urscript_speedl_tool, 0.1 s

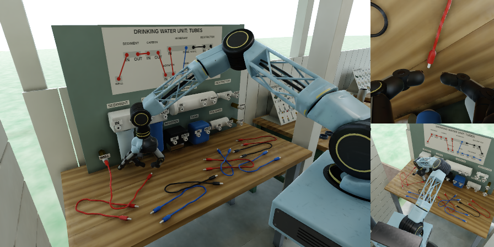R -191 573 833, 0 99 12, -100 -1 9, 26, tips 0 -25 158, 30 125 157, 0 24 160, -30 125 157. Base. Camera 636, -1 39 92, 100 3 0

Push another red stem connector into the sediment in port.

speedl(in_tool([0.009, 0.002, 0.001, -0.05, 0.05, 0.05]), a=5)
rq_move(212)
set_thumb([0.000, 0.000, 0.000])
set_index([0.000, 0.000, 0.000])
set_middle([0.000, 0.000, 0.000])
set_ring([0.000, 0.000, 0.000])
set_base([0.000, 0.000, 0.00])
